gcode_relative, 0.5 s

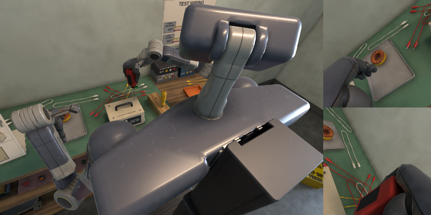R 542 6 264, 10 3 -100, 82 57 10, 36, tips 12 12 124, 16 63 126, 4 63 126, -13 56 122, -28 56 109. L 393 369 218, 0 0 -100, -100 0 0, 96, tips 15 12 123, 21 -106 124, 4 -106 125, -12 -107 122, -28 -105 102. Base. Camera -118 230 789, 57 -38 -73, -48 -87 8

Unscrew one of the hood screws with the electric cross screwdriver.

T1 G91 G1 X-0.6 Y0.1 Z-10.9 A0.0 B0.0 C0.0 S20.7
T2 G91 G1 X-0.3 Y0.0 Z0.1
